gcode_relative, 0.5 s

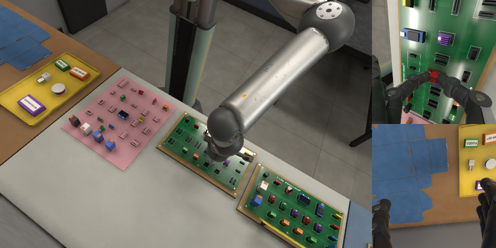R 536 -448 333, 0 0 -100, 0 100 0, 126, tips 0 -75 145, 23 74 147, 0 74 147, -23 74 147. L 420 462 74, -37 -6 -93, 92 11 -37, 7, tips 0 13 144, 23 -86 142, 0 -12 147, -23 -81 144. Base. Camera 795 484 728, -51 -21 -84, -56 82 13

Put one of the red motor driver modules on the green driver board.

T2 G91 G1 X0.0 Y7.4 Z-12.9 A0.0 B0.1 C-3.5 S0.0
T2 M100 (index) 0.0 2.2 1.2
T2 M100 (middle) 0.0 0.9 -1.0
T2 M100 (ring) 0.0 1.1 1.4
